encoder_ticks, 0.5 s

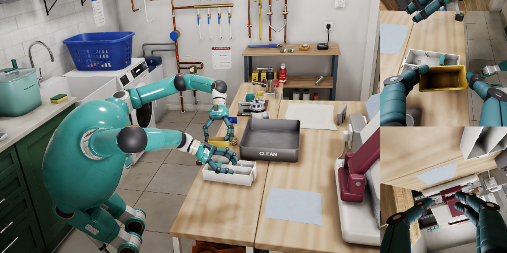R joints 145 83 -121 132 -149 73 -144, 603 -274 145, 87 -20 -45, 33 91 24, 43, tips 0 -31 145, 12 30 147, -12 29 146. L joints 123 50 -74 80 -55 67 -141, 561 -48 157, -9 -62 -78, -97 23 -7, 78, tips 0 51 146, 12 -36 147, -12 -52 147. Torso joints 347. Base. Camera 526 -1556 899, -5 91 -41, 100 2 -8
3697,2996,674,3552,349,2875,410,43,0,-31,145,12,30,147,-12,29,146,3446,2619,1202,2955,1427,2808,438,78,0,51,146,12,-36,147,-12,-52,147,347,0,0,2048

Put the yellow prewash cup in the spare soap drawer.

3696,2996,673,3553,348,2874,411,43,0,-31,145,12,30,146,-12,29,146,3431,2530,1204,2827,1460,2894,266,63,0,40,146,12,-36,147,-12,-37,147,348,0,0,2048
